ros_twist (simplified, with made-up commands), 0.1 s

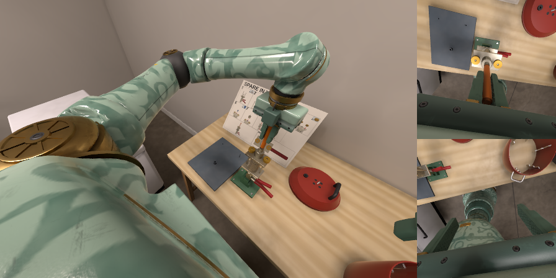R 305 -149 430, 0 0 -100, 0 -100 0, 110. L 441 134 313, 0 -1 -100, -5 -100 1, 13. Base. Camera 118 56 622, 47 47 -75, 71 -70 0

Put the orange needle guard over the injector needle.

right_twist: {linear: {x: 0.000, y: 0.000, z: 0.000}, angular: {x: 0.00, y: 0.00, z: 0.00}}
right_gripper: {position: 0.110}
left_twist: {linear: {x: 0.001, y: 0.003, z: -0.001}, angular: {x: 0.00, y: 0.00, z: 0.00}}
left_gripper: {position: 0.009}
cmd_vel: {linear: {x: 0.000, y: 0.000}, angular: {z: 0.00}}
